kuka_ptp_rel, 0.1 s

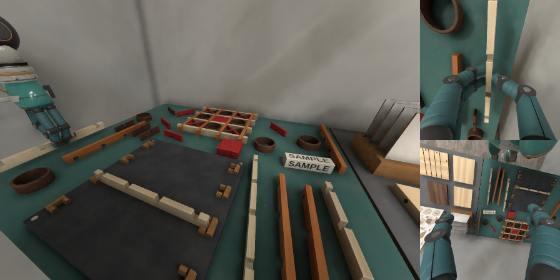R joints 121 66 -58 106 129 -113 -10, 319 -150 1261, 0 0 -100, 0 100 0, 126, tips 0 -75 146, 12 74 147, -12 74 147. L joints 86 82 -102 81 109 -61 -91, 467 475 861, 0 -4 -100, 20 98 -4, 3, tips 0 9 144, 12 -11 146, -12 -11 146. Torso joints 480. Base. Head 10 30. Camera 197 16 1059, 85 15 -50, 17 -99 0

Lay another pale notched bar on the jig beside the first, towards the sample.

R: PTP_REL {A1 0.18, A2 0.03, A3 0.07, A4 -0.04, A5 0.05, A6 -0.10, A7 0.05}
L: PTP_REL {A1 3.67, A2 0.32, A3 -2.41, A4 3.67, A5 -0.34, A6 0.00, A7 8.49}
L: GRIP(0.0)
